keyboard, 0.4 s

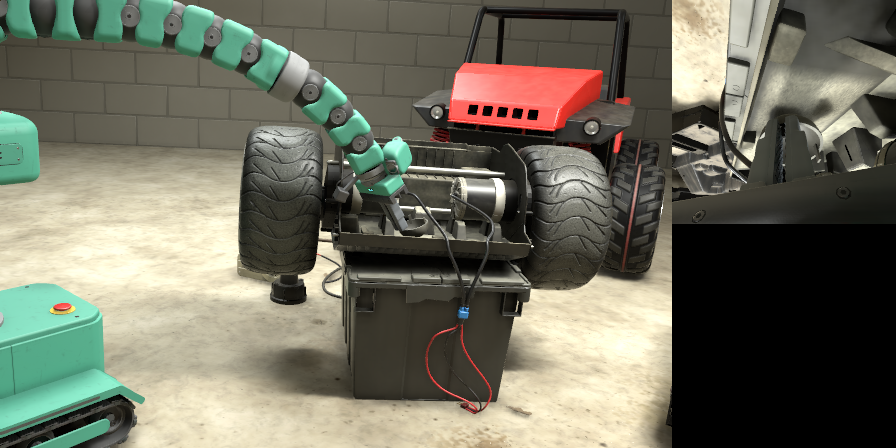R 155 356 1400, 49 85 18, -53 13 84, 5. Camera 765, 1 25 97, 100 -5 0

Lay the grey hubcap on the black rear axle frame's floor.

> d17 f5 w5
